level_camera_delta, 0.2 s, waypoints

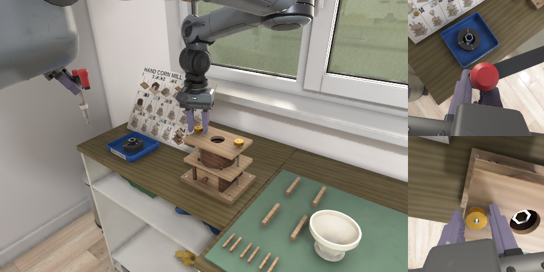R -30 413 798, 0 100 0, 97 0 -24, 36. L -438 323 929, 57 82 7, 12 0 -99, 15. Base. Camera 1366, -1 49 87, 100 3 0

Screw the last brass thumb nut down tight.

R500489500500489500500 L500498501501500500485 B500500500
